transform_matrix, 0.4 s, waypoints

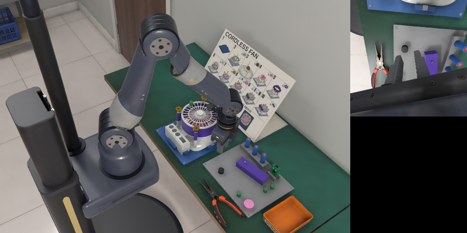R 386 -158 121, 0 1 -100, 94 35 1, 25. Base. Camera -215 -755 1128, 38 58 -72, 84 -55 1
matrix: -0.353 0.936 0.000 0.386 0.936 0.353 0.014 -0.158 0.013 0.005 -1.000 0.121; gripper: 0.025
base: 0.000 0.000 0.000

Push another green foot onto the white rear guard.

matrix: -0.412 0.911 0.000 0.365 0.911 0.412 0.006 -0.297 0.005 0.002 -1.000 0.057
